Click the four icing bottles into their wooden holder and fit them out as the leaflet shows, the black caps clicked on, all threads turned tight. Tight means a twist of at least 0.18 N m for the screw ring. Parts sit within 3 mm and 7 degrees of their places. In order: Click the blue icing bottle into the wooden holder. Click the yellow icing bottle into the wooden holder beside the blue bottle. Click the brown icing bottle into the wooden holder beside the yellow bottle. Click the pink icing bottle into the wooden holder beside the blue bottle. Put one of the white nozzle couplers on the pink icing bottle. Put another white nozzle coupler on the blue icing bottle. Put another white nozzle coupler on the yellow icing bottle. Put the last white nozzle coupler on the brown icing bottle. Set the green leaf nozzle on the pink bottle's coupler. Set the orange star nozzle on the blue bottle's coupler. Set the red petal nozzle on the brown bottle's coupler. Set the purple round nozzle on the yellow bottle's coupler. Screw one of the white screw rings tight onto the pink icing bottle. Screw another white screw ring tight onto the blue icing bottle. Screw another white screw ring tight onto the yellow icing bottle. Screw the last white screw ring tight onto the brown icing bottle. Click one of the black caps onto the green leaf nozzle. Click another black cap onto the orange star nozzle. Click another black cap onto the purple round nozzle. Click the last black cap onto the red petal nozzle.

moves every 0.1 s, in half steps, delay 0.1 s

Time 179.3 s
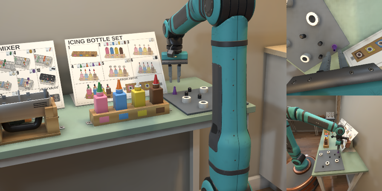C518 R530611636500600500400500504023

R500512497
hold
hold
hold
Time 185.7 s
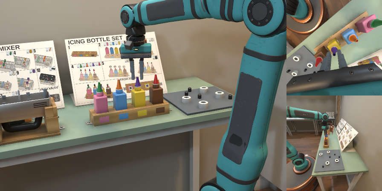C518 R490591580500600500400500504020

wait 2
R501478499
R507458501500496500500
R526446513500482500500
R552448526500462500500
R585468546500438500500
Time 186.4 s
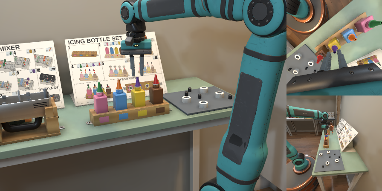C518 R491586581500600500400500501020

R611488560500416500500
R626510567500402500500
R631528570501394499527
R631542570501392499500
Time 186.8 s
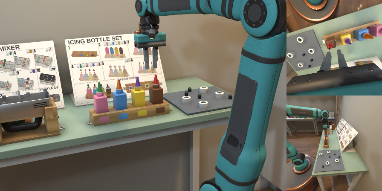C518 R506583589500600499407500463020

R627556569501390499500
R621570566501390499500
R613588561501386499500
R595596550501390499500
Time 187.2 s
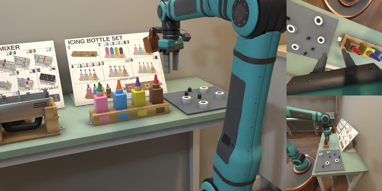C518 R528592601500600500451500413047

R569596534501400499500
R542582520501422499500
R520562508500450500500
R507544501500474500500
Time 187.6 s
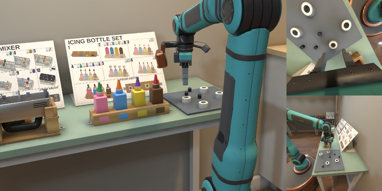C518 R539607607500600500502500400047

R503530500
R501522499
R501516499
hold
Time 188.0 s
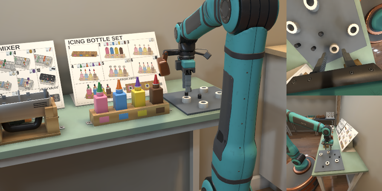C518 R540612607500600500509500400047

R500504497
R500500497
hold
hold
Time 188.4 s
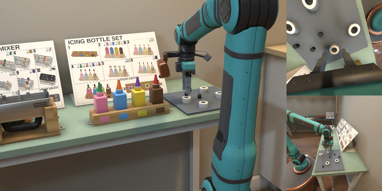C518 R540614607500600500509500400047

R500512500
R500528500
R500542497
R500546497
R500538497
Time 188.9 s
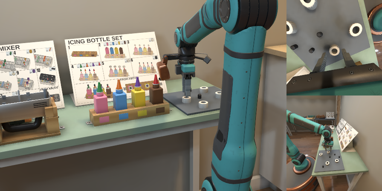C518 R540617608500600500509500400047

R501530499
R501518499
hold
hold
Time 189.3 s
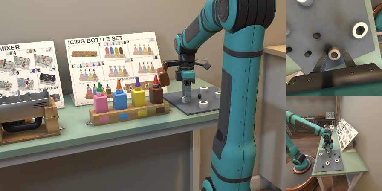C518 R540623607500600500509500400047

R500498497500500500460
R500498497500500500460
R500498497500500500464
hold
